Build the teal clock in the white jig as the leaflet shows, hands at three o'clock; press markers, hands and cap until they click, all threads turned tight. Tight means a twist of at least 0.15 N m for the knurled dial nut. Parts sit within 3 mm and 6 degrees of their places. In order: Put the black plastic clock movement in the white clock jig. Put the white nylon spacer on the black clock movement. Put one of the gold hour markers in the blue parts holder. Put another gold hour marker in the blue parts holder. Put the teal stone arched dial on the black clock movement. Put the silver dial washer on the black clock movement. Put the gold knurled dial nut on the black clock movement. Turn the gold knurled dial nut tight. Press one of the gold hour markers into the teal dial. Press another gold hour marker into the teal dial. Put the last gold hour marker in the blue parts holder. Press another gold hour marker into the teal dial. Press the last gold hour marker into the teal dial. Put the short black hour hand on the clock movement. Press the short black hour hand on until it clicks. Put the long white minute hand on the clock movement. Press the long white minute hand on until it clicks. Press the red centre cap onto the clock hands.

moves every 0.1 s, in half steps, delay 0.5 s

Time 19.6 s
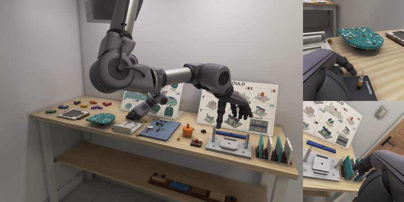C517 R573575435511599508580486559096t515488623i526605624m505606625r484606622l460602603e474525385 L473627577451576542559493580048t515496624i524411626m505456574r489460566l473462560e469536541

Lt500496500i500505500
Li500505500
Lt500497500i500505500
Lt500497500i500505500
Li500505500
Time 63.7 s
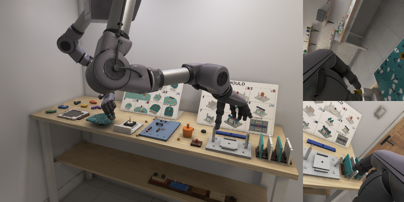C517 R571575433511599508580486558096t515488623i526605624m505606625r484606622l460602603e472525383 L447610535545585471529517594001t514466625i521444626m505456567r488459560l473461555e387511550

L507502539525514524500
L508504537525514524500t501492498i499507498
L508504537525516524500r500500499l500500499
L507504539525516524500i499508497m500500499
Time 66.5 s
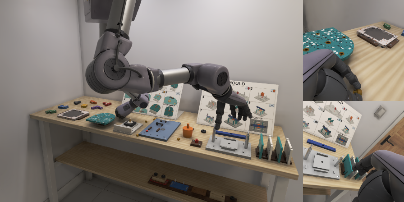C517 R571575433511599508580486558096t515488623i526605624m505606625r484606622l460602603e472525383 L450626583468574560581488558001t514466625i521444626m505456567r488459559l473461554e441538532

hold
Lt500501500
Lt500501500i500499500
Lt500503500i500497500
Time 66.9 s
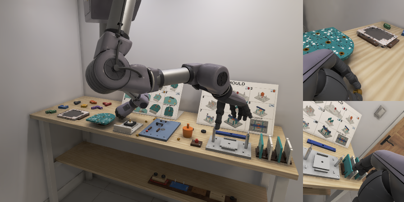C517 R571575433511599508580486558096t515488623i526605624m505606625r484606622l460602603e472525383 L451626583468574560581488558001t514466625i521444626m505456567r488459560l473461555e441538532

Lt501506499i501492499m500500502r500501501l500501502
Lt501508499i501491499m500500504r500501503l500501504
Lt501505500m500500505r500501504l500501504
Lt500502500m500500504r500500504l500500503
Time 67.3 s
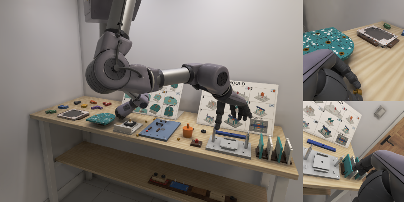C517 R571575433511599508580486558096t515488623i526605624m505606625r484606622l460602603e472525383 L450626583468574559581488558003t514467625i521442626m505456567r488459560l473461554e441538532

Lm500500503r500500503l500500502
hold
hold
hold
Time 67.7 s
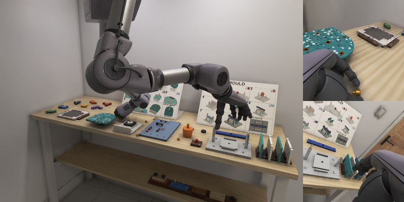C517 R571575433511599508580486558096t515488623i526605624m505606625r484606622l460602603e472525383 L450627583468574559581488558013t515474624i522434625m505457570r489460562l473462557e441538532

L500484500
L500468500t500499500i500501500
L499466502500490500500t501497500i500502500
L501474503500480500500t501494499i500505499m500500498r500500498l500500498
L503482507502470501500t500499500i500500501m500500501r500500501l500500501
L500490504502464501500t500501500i500499500m500500501r500500501l500500501
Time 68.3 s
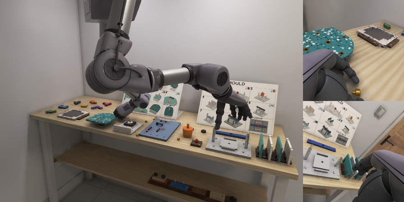C517 R571575433511599508580486558096t515488623i526605624m505606625r484606622l460602603e472525383 L451626583468574559581488558015t515474624i522432625m505457574r489460566l473462559e440538531

L501492505501462498500
L500492504500462500500
L501490505500462500500
L500490507500462500500
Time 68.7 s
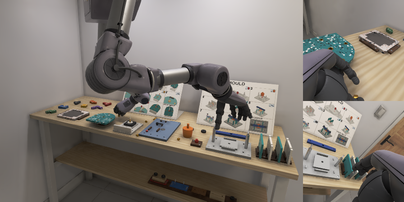C517 R571575433511599508580486558096t515488623i526605624m505606625r484606622l460602603e472525383 L450620583463574556575488565010t516471624i522436625m505457573r489460565l473462558e438538534

L500490507501462498500
L500492507499462497500
L500492504498462499500
L499492506500462500500
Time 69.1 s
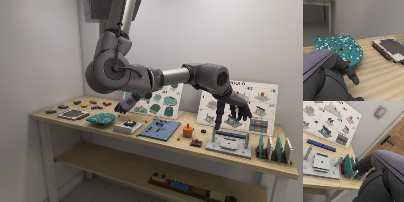C517 R571575433511599508580486558096t515488623i526605624m505606625r484606622l460602603e472525383 L450618583448573544554487583013t515473624i522434625m505457574r489460566l473462560e440538542

L499492506500462500500
L498490508500460500500
L499490506501462498500
L497492505499462497500
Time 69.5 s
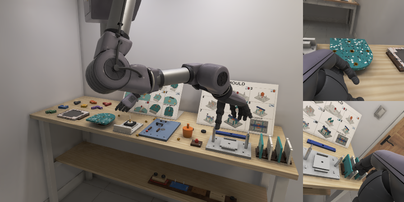C517 R571575433511599508580486558096t515488623i526605624m505606625r484606622l460602603e472525383 L450616584439574529528487595013t515473624i522434625m505457574r489460566l473462560e439536551

L497492505499462497500
L496490507500460500500
L496492507500462500500
L496492507501462498500
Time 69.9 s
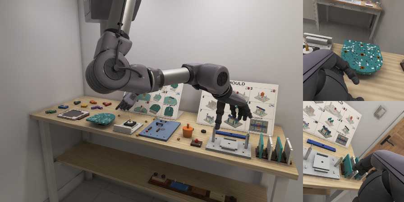C517 R571575433511599508580486558096t515488623i526605624m505606625r484606622l460602603e472525383 L449614585433573510500486599013t515473624i522434625m505457574r489460566l473462560e436533559

L496494507501462498500
L494496506499462497500
L495498504499460497500
L494500506500460500500
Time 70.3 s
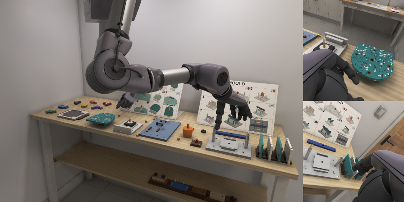C517 R571575433511599508580486558096t515488623i526605624m505606625r484606622l460602603e472525383 L449612585433574492473486595013t515473624i522434625m505457574r489460566l473462560e431529567

L494504506500462500500
L494508506501462498500
L494508506501462498500
L494508506501462498500
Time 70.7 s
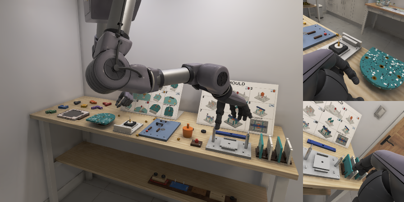C517 R571575433511599508580486558096t515488623i526605624m505606625r484606622l460602603e472525383 L448611585439575474447486584013t515473624i522434625m505457574r489460566l473462560e424524574

L495508504501464498500
L493510503501464498500
L495510504501462498500
L493508503501462498500
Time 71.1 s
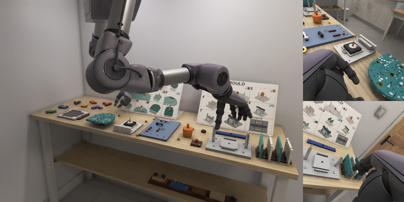C517 R571575433511599508580486558096t515488623i526605624m505606625r484606622l460602603e472525383 L448612586449575458425486565013t515473624i522434625m505457574r489460566l473462560e420519577

L492508505501462498500
L493510503501462498500
L495510501500462500500
L493508503500462500500
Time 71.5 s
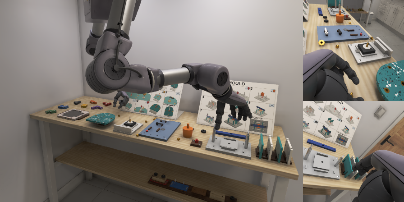C517 R571575433511599508580486558096t515488623i526605624m505606625r484606622l460602603e472525383 L447614586463575446410486542013t515473624i522434625m505457574r489460566l473462560e415516579

L493508503501464498500
L492508502501464498500
L493510500501462498500
L493510500501460498500
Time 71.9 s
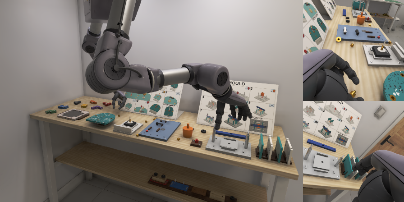C517 R571575433511599508580486558096t515488623i526605624m505606625r484606622l460602603e472525383 L447616587480576438402487515013t515473624i522434625m505457574r489460566l473462560e410513579

L495510501501462498500
L493510500500462500500
L495512501500464500500
L494514499501468498500
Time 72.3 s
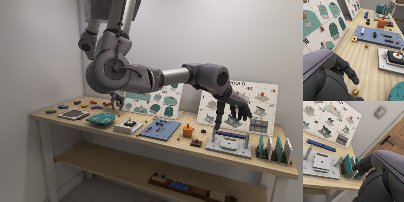C517 R571575433511599508580486558096t515488623i526605624m505606625r484606622l460602603e472525383 L446617587498576435402487487013t515473624i522434625m505457574r489460566l473462560e405511578

L498514499501474498500
L497510498500482500500
L497504501500492500500
L499502502
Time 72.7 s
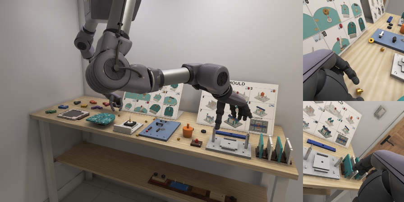C517 R571575433511599508580486558096t515488623i526605624m505606625r484606622l460602603e472525383 L445619588517576437409487460013t515473624i522434625m505457574r489460566l473462560e401510575

hold
hold
L510508495500498500500
L522516490502496501500
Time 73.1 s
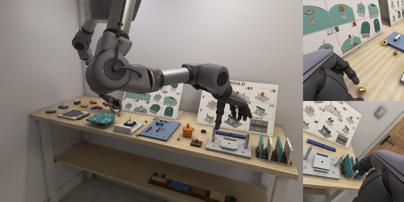C517 R571575433511599508580486558096t515488623i526605624m505606625r484606622l460602603e472525383 L445622588527576441417488446013t515473624i522434625m505457574r489460566l473462560e400511573

L522520490
L512518496
L505516499
L501516498
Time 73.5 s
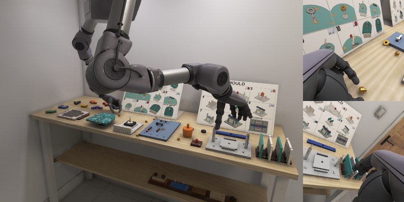C517 R571575433511599508580486558096t515488623i526605624m505606625r484606622l460602603e472525383 L445622588527576441417488445013t515473624i522434625m505457574r489460566l473462560e401512572

hold
hold
Lt499497500i500501500
Lt499496500i500503500
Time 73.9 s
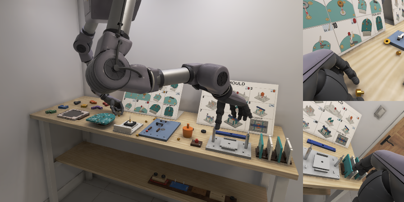C517 R571575433511599508580486558096t515488623i526605624m505606625r484606622l460602603e472525383 L449626586528577442418488444013t515473624i522434625m505457574r489460566l473462560e404515570

hold
Lt499495500
L500504500t499495500i500503501
Lt499494500i500503501
Lt499493499i500504500
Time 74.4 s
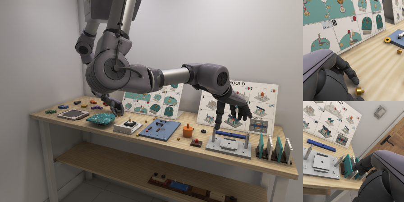C517 R571575433511599508580486558096t515488623i526605624m505606625r484606622l460602603e472525383 L449627586528577442418488444011t516472625i522435625m505457574r489460566l473462560e405516570

Lt499493499i500506500
Lt498493499i499506499
Li499506500
Lt499498499i500503499
Lt499494498i500507498m500500499r500500499l500500499
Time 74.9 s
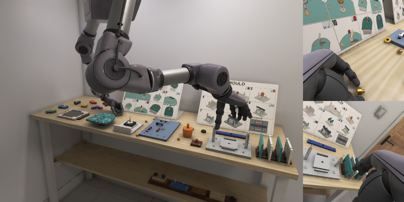C517 R571575433511599508580486558096t515488623i526605624m505606625r484606622l460602603e472525383 L449627587528577442418488444007t516470625i522438626m505457574r489460566l473462560e405516570

Lt499490497i499510496m500500497r500500497l500500497
hold
Lm500500497r500500497
L499504497m500500497r500500497l500500498
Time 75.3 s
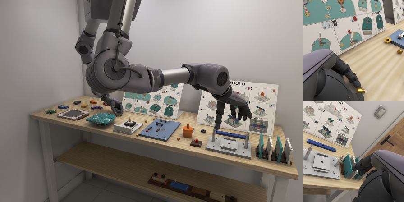C517 R571575433511599508580486558096t515488623i526605624m505606625r484606622l460602603e472525383 L449627587528577442418488444002t517466625i521442626m505457574r489460566l473462560e405516570

hold
Lm500500497r500500497l500500498
hold
L499498497m500500497r500499497l500499498
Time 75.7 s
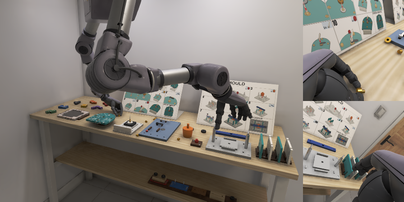C517 R571575433511599508580486558096t515488623i526605624m505606625r484606622l460602603e472525383 L449627587528577442418488444001t517466625i521443626m505456569r489460561l473462556e405516570

L499488497
L502478497502502497500m500500497r500499497l500499498
L507468492505504496500t502493498i500506498r500499498l500499498
L517470480510510492500t503495499i500505499m500499499r500499500l500499499
L524480468514518488500m500500501r500500502l500500501
L533486461518522483500m500500502r500500503
